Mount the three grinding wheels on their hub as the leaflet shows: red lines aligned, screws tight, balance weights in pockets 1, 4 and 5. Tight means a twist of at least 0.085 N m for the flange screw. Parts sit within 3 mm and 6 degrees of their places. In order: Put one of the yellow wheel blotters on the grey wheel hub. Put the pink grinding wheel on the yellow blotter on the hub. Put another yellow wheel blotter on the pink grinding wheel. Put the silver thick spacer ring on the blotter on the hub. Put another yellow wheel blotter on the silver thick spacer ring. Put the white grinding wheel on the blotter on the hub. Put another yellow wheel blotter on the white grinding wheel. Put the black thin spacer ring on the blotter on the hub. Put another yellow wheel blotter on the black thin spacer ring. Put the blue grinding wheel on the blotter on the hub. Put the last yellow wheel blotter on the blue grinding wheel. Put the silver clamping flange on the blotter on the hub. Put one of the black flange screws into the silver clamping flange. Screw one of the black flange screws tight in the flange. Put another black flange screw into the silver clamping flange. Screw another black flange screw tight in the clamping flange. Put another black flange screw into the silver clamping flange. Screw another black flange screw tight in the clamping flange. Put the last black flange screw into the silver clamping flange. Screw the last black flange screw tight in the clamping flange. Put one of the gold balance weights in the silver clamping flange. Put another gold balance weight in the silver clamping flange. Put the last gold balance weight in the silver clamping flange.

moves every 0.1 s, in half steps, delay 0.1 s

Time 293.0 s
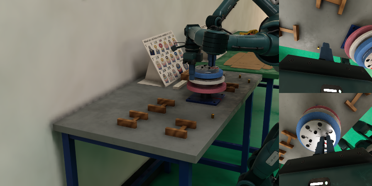C518 R588608691500600500598500521009e638511731 L556610644500600500549500587000e564554569

R500498498500564500500
R500498498500536500500
hold
hold
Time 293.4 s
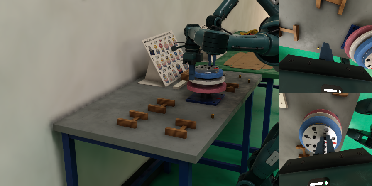C518 R589608691500600500598500481009e639508724 L556610644500600500549500587000e564554569

hold
R500498498498476500510
R500498498500450500509
R500500500500424500500
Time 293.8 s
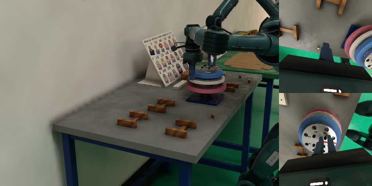C518 R589607691500600500600500492018e639508725 L556610644500600500549500587000e564554569

R500500502500404500500
R500500502500392500500
R500500502502390502500e491526535
R500502500502390502500
